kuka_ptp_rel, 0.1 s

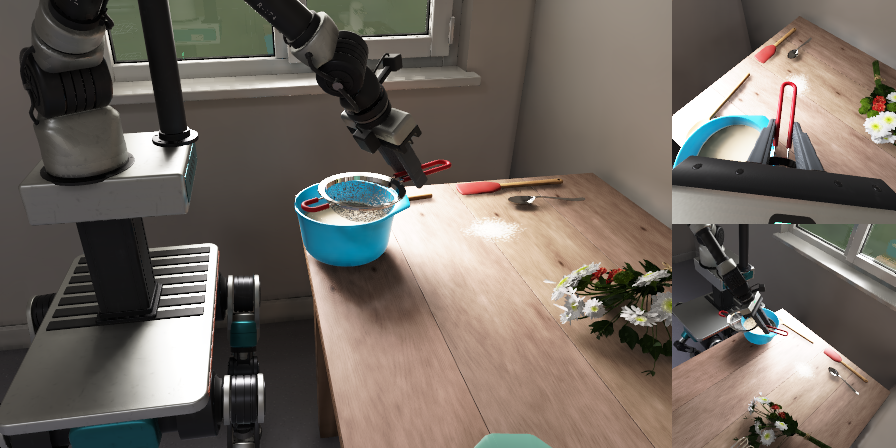R joints -33 41 47 110 0 17 -55, 107 570 174, -30 50 -81, 86 51 0, 31. Torso joints 184. Camera 988 308 579, -87 12 -48, 15 99 -1

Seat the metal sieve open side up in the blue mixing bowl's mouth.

PTP_REL {A1 -0.93, A2 0.60, A3 1.02, A4 1.41, A5 -0.45, A6 -1.34, A7 -0.47}
GRIP(0.1)
